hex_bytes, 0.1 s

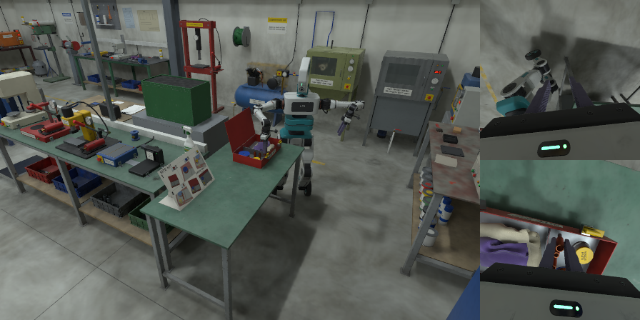R 209 1128 2101, 1 100 -1, -41 -1 -91, 21. L 901 1069 2343, -29 95 6, -20 0 -98, 50. Base. Camera 1219, 0 50 87, 100 0 0

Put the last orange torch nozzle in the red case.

7FD7FA80D800800800FF18008008008008008009C4800800800
